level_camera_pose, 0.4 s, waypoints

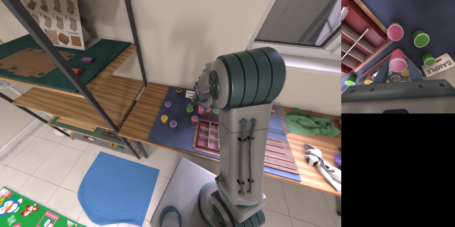R 208 583 479, 23 95 21, -64 -1 77, 45. Base. Camera 724, 0 81 59, 100 0 0
R552646370523595521436499577045 B500500500

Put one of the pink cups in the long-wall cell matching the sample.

R573649347527595516450500587043
